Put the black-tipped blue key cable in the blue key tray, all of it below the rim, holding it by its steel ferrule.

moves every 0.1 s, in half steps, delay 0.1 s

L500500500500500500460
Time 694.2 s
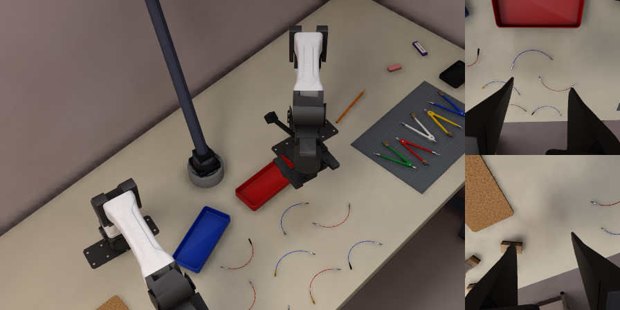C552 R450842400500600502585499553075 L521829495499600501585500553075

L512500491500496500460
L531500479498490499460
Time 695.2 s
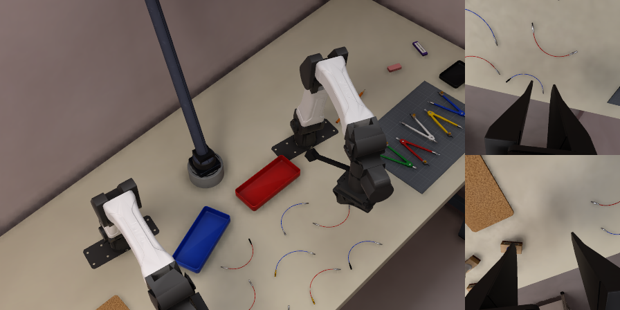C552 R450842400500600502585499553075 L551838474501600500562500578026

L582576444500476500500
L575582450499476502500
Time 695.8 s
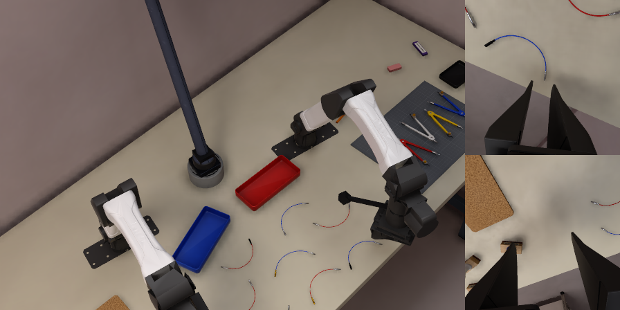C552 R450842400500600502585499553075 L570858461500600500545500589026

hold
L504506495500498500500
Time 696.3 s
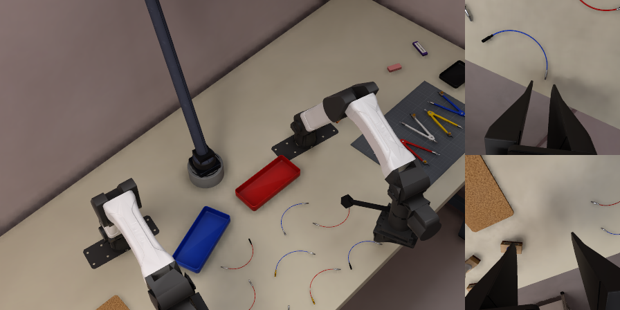C552 R450842400500600502585499553075 L571859461499600499542501591026

L502538507500490500500
L497550514499488502500
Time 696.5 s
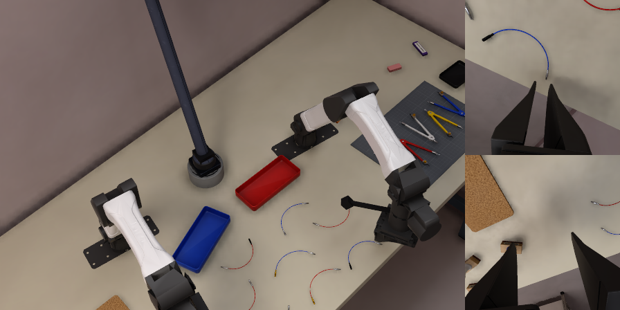C552 R450842400500600502585499553075 L571861461501600500543500590018

L497544514499488502500
L504526506498490499500
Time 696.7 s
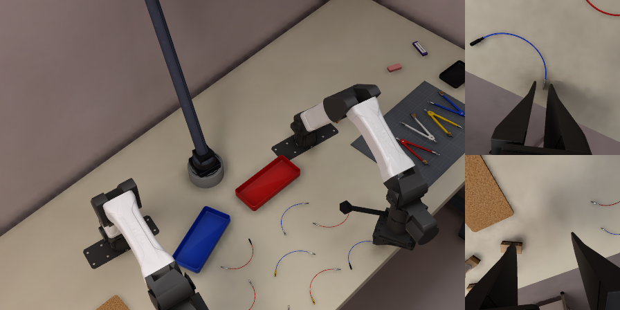C552 R450842400500600502585499553075 L570867462500600501540500592018

L511514500
L513512498
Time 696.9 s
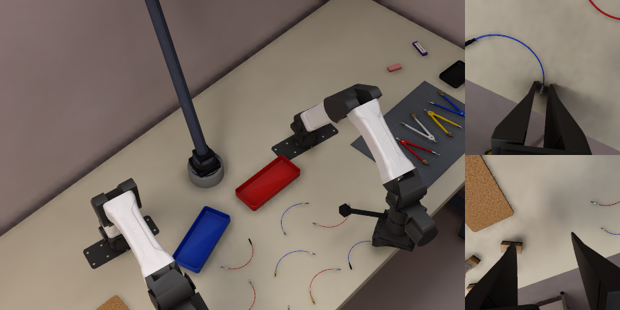C552 R450842400500600502585499553075 L571869462500600500538500593018

L513518500
L510520501
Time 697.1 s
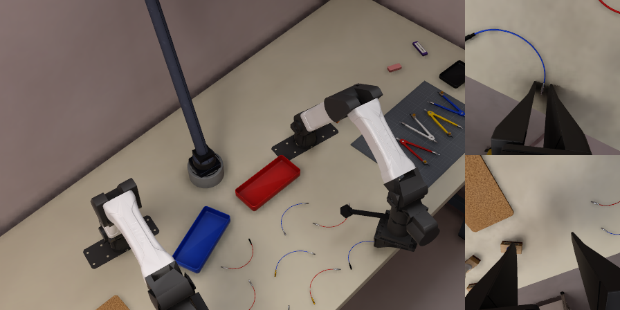C552 R450842400500600502585499553075 L572869462500600499537501593018

hold
hold
L510520501503500499482
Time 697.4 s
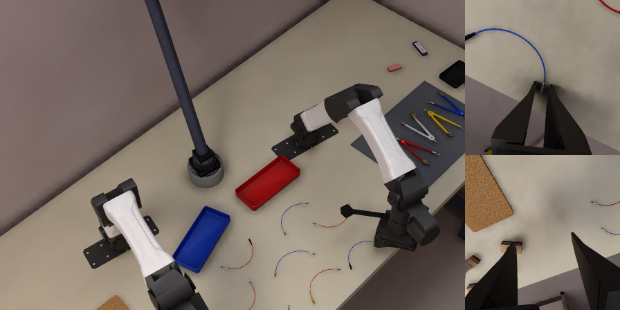C552 R450842400500600502585499553075 L572869462500600499537501593018

hold
hold
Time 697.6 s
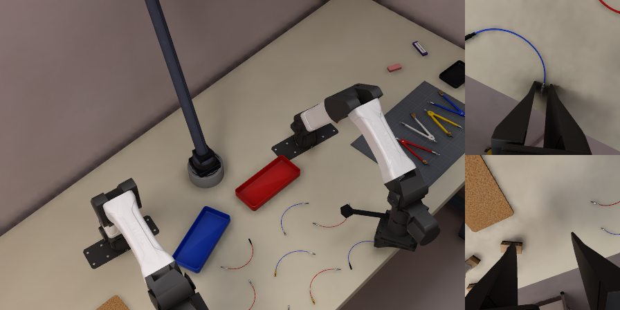C552 R450842400500600502585499553075 L572870463500600500537499593007

hold
L505516491
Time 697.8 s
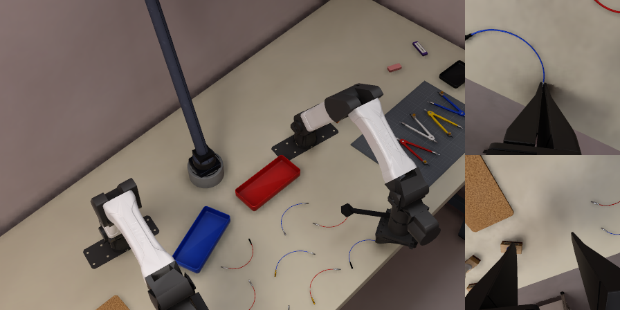C552 R450842400500600502585499553075 L572870463500600501537499593002

L501498492
L499480491
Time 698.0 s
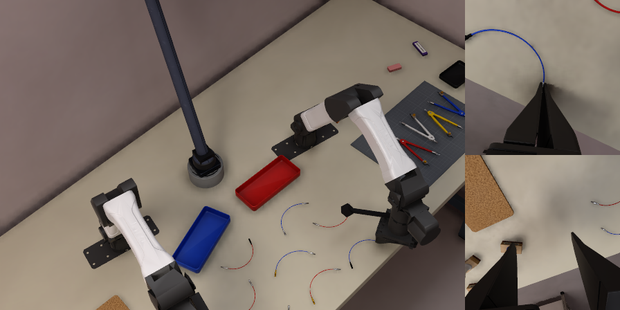C552 R450842400500600502585499553075 L572869463500600501537499593002

L498458493
L498440493
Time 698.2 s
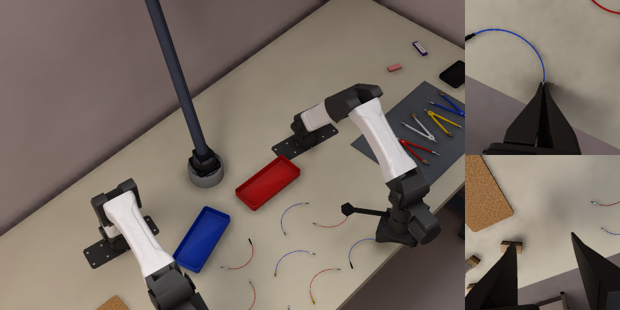C552 R450842400500600502585499553075 L572867463500600501537499593002

L496424492
L494416492
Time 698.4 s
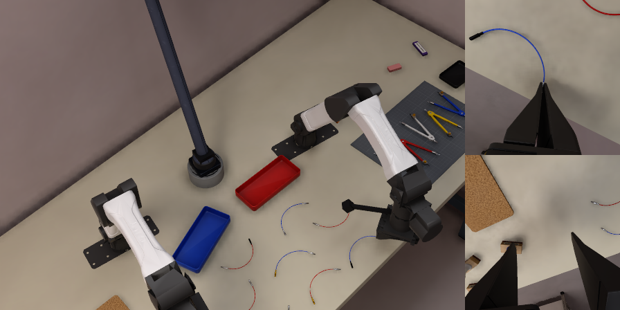C552 R450842400500600502585499553075 L572863463499600503537498593002

L488422492
L486436493
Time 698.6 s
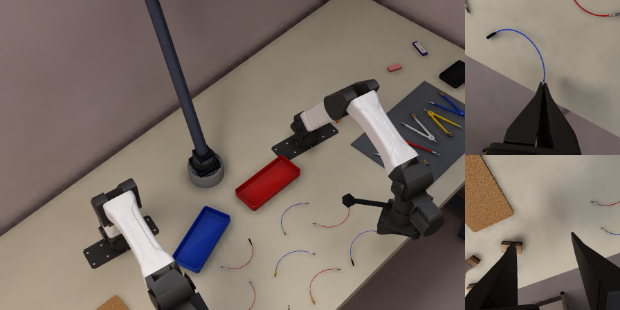C552 R450842400500600502585499553075 L571856463500600502537498593002

L489460496
hold
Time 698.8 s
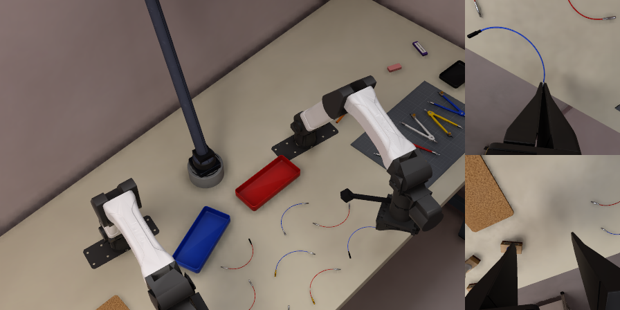C552 R450842400500600502585499553075 L570851462500600502537498593002

hold
hold
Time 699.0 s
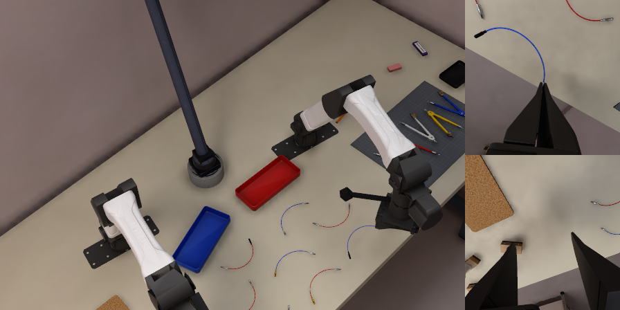C552 R450842400500600502585499553075 L570851463500600502537498593002

hold
hold
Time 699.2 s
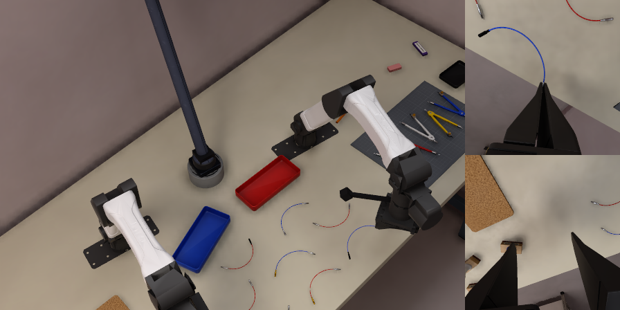C552 R450842400500600502585499553075 L570851463500600502537498593002

hold
hold
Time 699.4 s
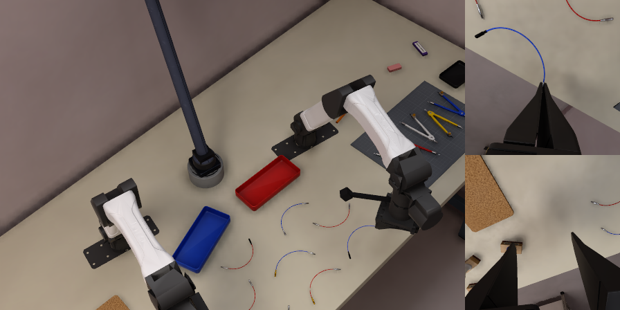C552 R450842400500600502585499553075 L570851463500600502537498593002

hold
hold
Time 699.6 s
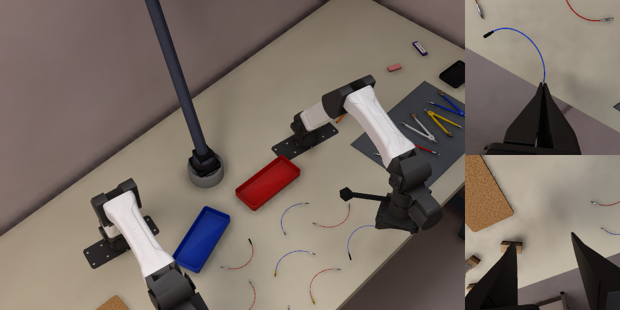C552 R450842400500600502585499553075 L570851463500600502537498593002

hold
hold
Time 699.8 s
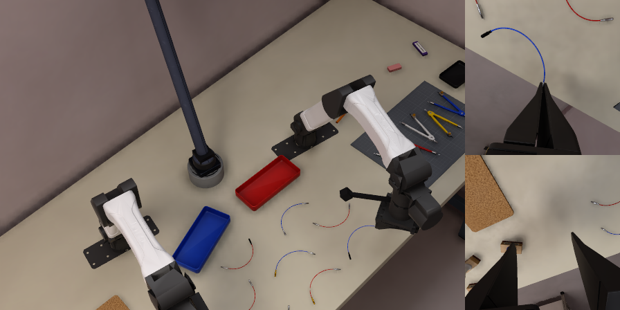C552 R450842400500600502585499553075 L570851463500600502537498593002

hold
hold
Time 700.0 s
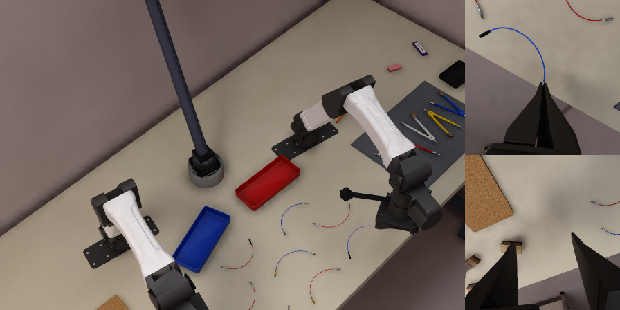C552 R450842400500600502585499553075 L570851463500600502537498593002

hold
hold
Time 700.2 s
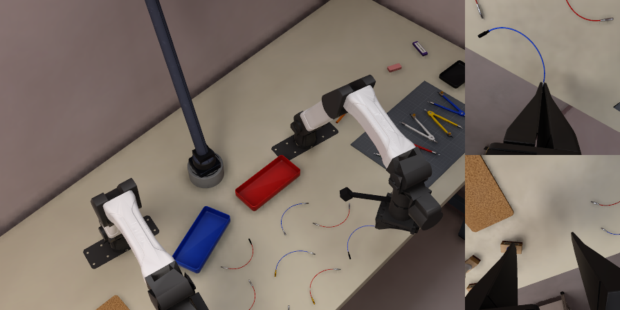C552 R450842400500600502585499553075 L570851463500600502537498593002

hold
hold
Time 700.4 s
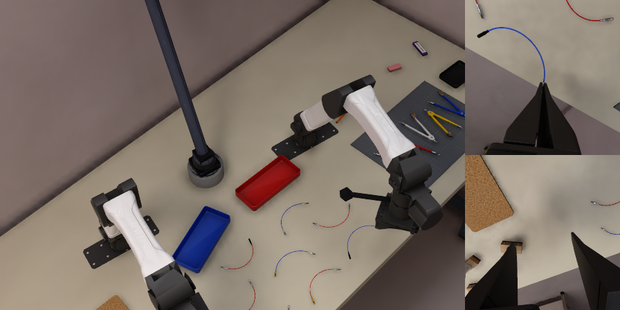C552 R450842400500600502585499553075 L570851463500600502537498593002

hold
L480482495494512498500
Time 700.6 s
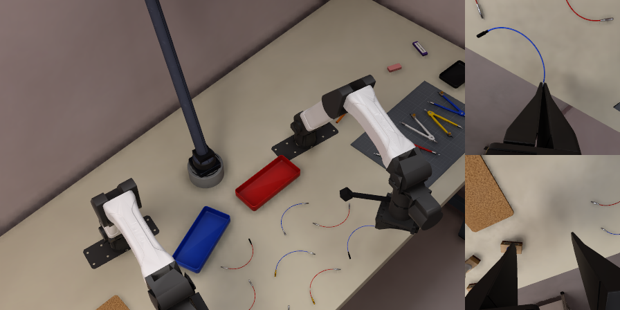C552 R450842400500600502585499553075 L570851463500600502537498593002

L460476494492526497500
L432470493491542497500
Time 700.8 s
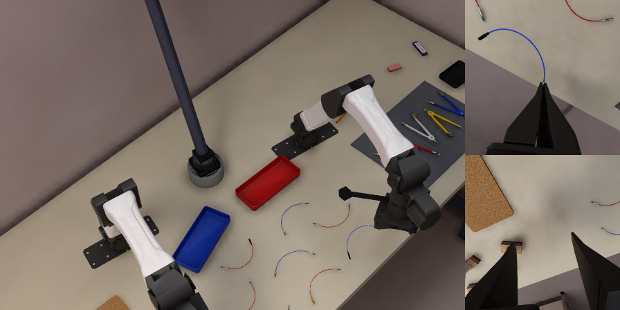C552 R450842400500600502585499553075 L566849462501600500544500590002

L417470496491554497500
L405474498491562497500
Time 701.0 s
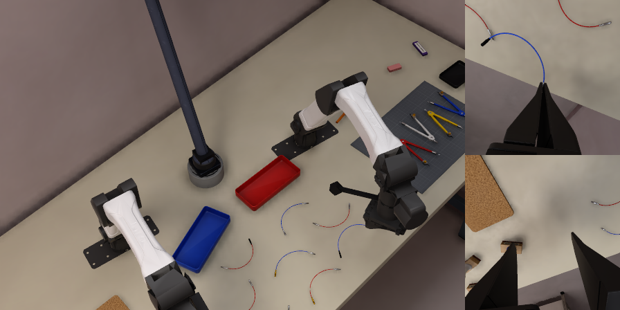C552 R450842400500600502585499553075 L561847461501600498555501584002

L404476500491564497500
L405478498491564497500
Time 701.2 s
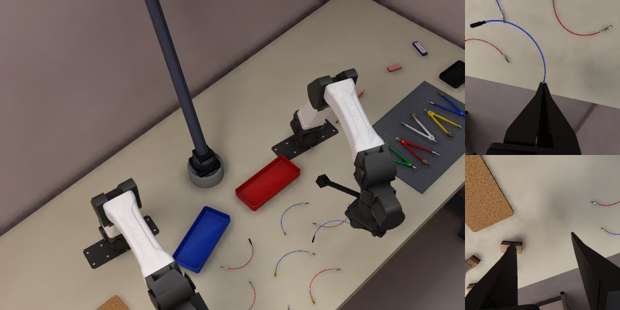C552 R450842400500600502585499553075 L550845461501600494575503566002

L403478497489564496500
L403480499489564496500
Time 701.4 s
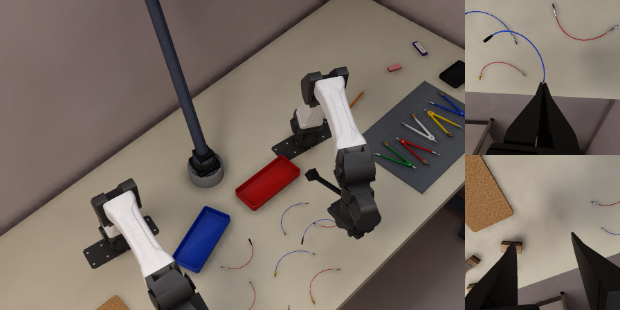C552 R450842400500600502585499553075 L540843461501600490587504549002

L404484502489564496500
L404486500489564496500
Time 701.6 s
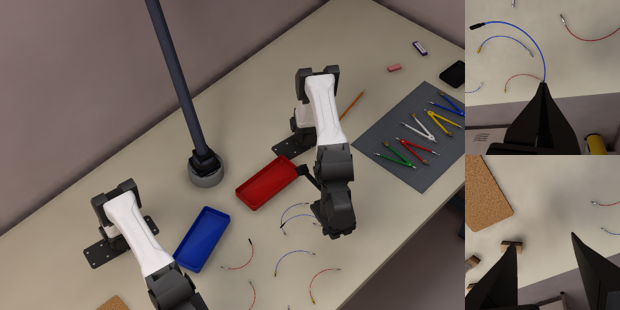C552 R450842400500600502585499553075 L531842461500599487596504528002

L407488499489562494500
L405488498489564494500
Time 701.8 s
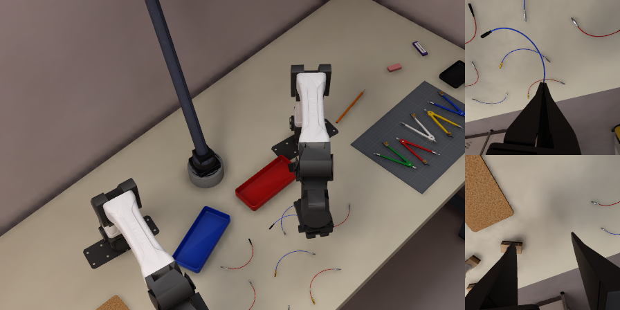C552 R450842400500600502585499553075 L524842460498599485599504513002

L407490499487564495500
L406488496487564495500
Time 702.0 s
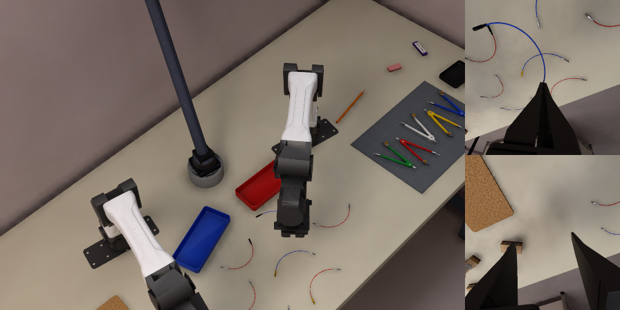C552 R450842400500600502585499553075 L515841461497598483600502491002

L406488494485562495500
L406490496485562495500
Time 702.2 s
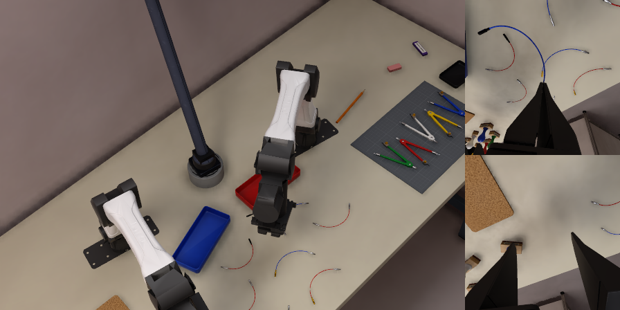C552 R450842400500600502585499553075 L505841461494598480595500470002

L405494494485564495500
L405498494486564493500
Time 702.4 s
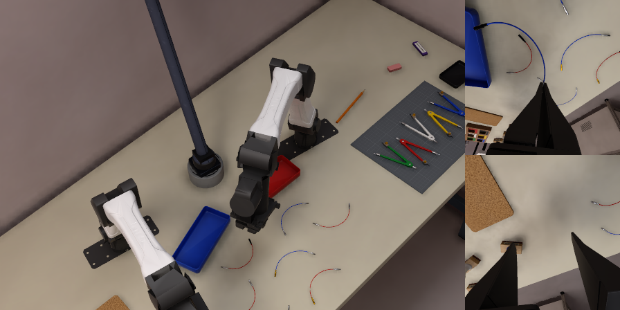C552 R450842400500600502585499553075 L496840461490597477587497451002

L403502491486564493500
L401504492486562493500
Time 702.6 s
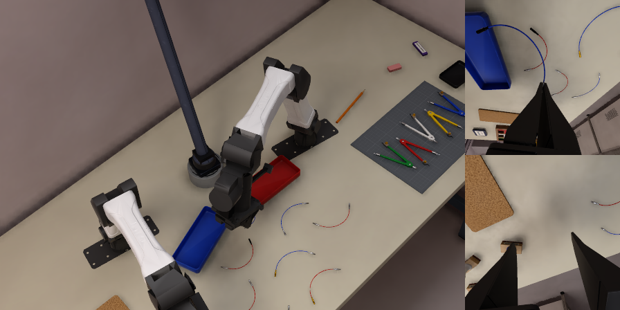C552 R450842400500600502585499553075 L487839460487596474575492434002

L401502492484562492500
L403500493479560494500
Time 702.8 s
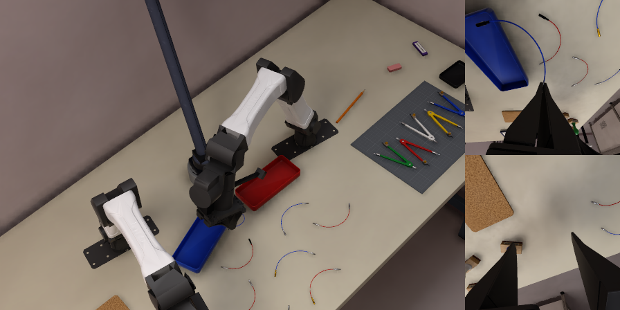C552 R450842400500600502585499553075 L478840460483595473559488420002

L401500492476560496500
L401502492479560494500
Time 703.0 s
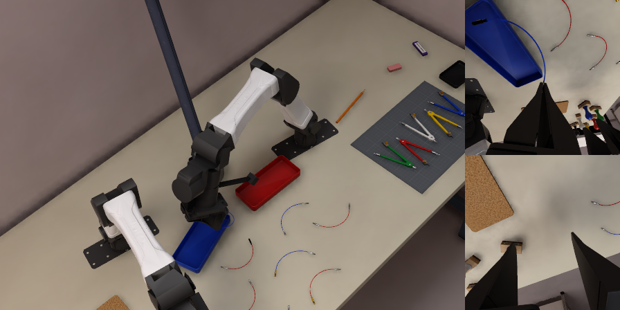C552 R450842400500600502585499553075 L469839460479593470542481411002

L405508494485560488500
L418512496488552487500
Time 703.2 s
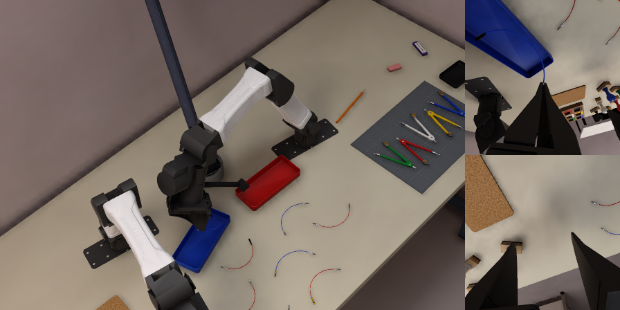C552 R450842400500600502585499553075 L459839460474591469523474406002

L437516497491538490500
L464514500496520494500
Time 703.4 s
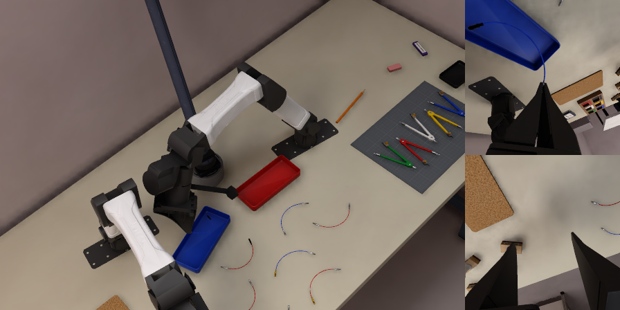C552 R450842400500600502585499553075 L452840459473591470506470405002

hold
hold
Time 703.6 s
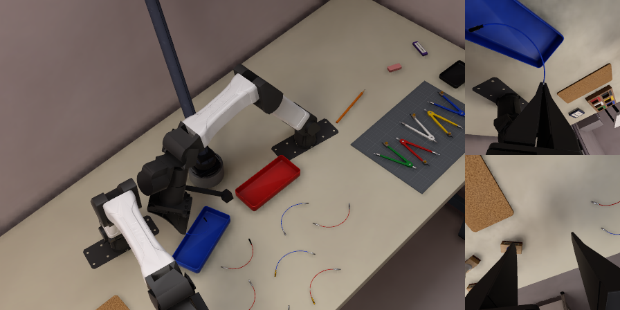C552 R450842400500600502585499553075 L449841460472591470501469405002

L495502496498502499500
hold
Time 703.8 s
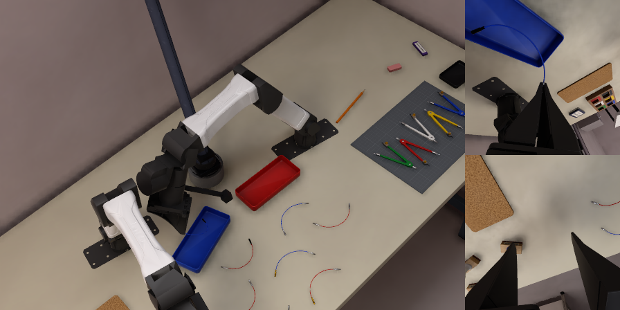C552 R450842400500600502585499553075 L449841460472591470501469405002

hold
hold
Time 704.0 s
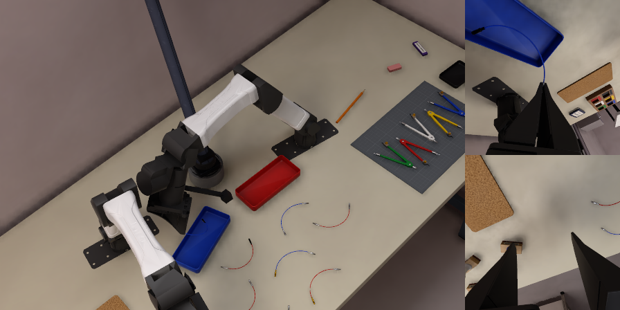C552 R450842400500600502585499553075 L449841460472591470501469405002

L499518504
L500538511
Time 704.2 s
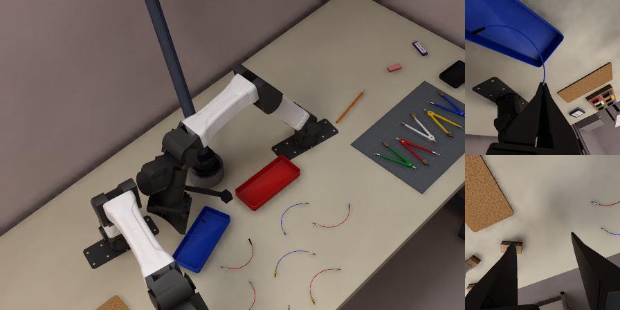C552 R450842400500600502585499553075 L449841460472591470501469405002

L503570516
L503586516
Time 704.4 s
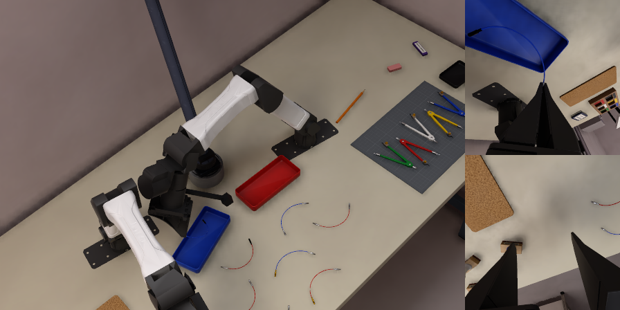C552 R450842400500600502585499553075 L449850461473592471500470405002

L500588511
L500576506
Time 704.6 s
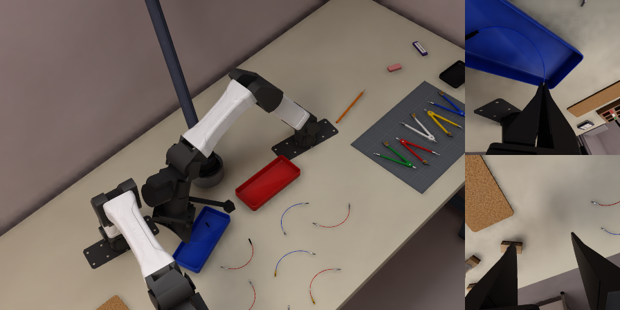C552 R450842400500600502585499553075 L450858462474592471499470405002

L498556499
L500548500
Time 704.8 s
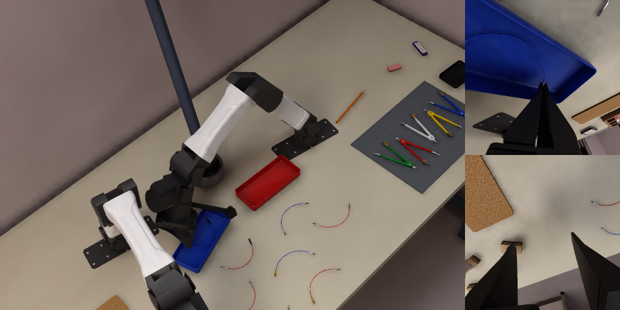C552 R450842400500600502585499553075 L450864462472591470500469405002

L501542503
L504540506
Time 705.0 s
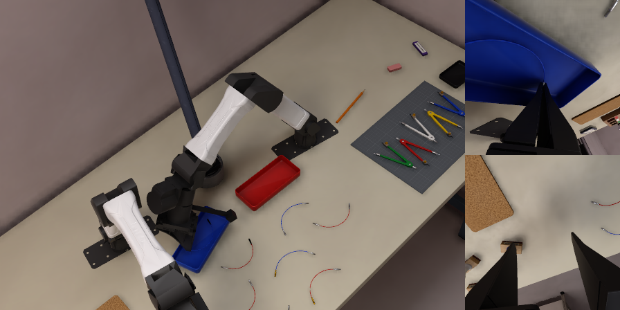C552 R450842400500600502585499553075 L449866462471590468500467406002

hold
L512540513
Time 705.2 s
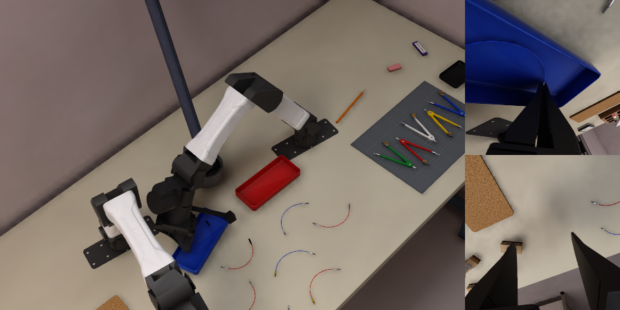C552 R450842400500600502585499553075 L448866461469589467501465406002

hold
L511540517
L512536515
L508516507
L503496503509502493512
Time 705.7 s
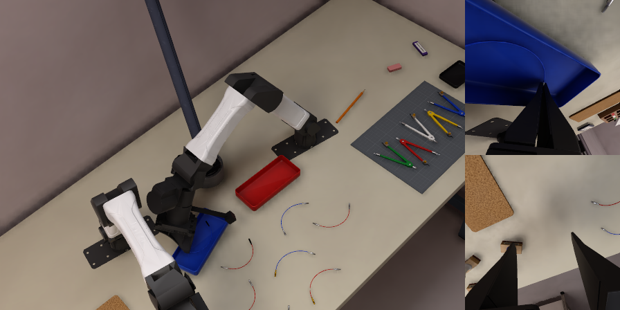C552 R450842400500600502585499553075 L448866460469589466501465406002

L501492503
L499496502
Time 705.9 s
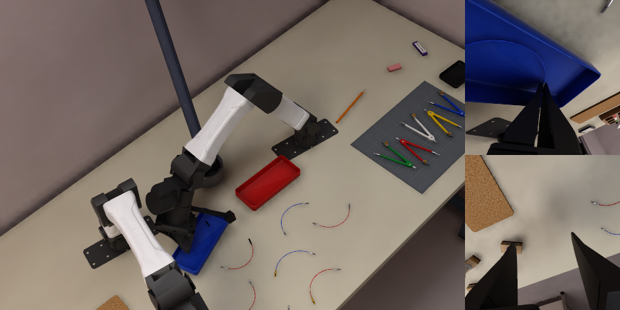C552 R450842400500600502585499553075 L449865460471590468501467406013

hold
L498504499
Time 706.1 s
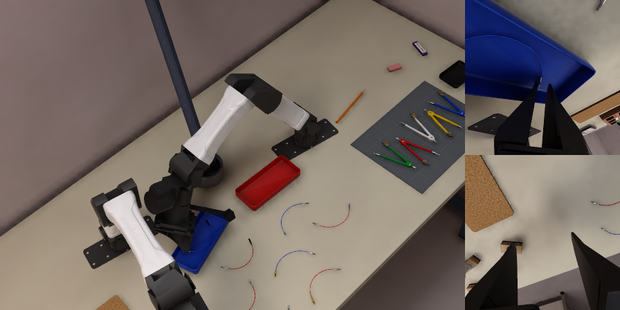C552 R450842400500600502585499553075 L449864461472591469500468405014

L496488499
L498468499
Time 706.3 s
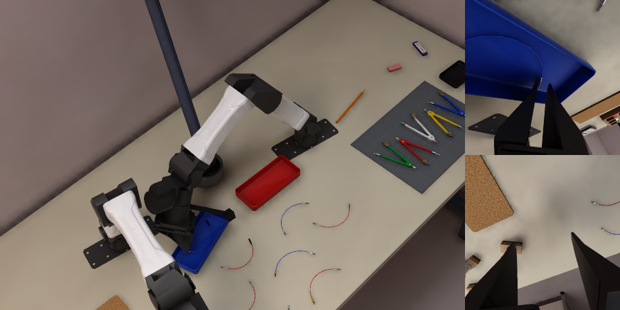C552 R450842400500600502585499553075 L449863461472591469500468405014

L507440505
L511418517
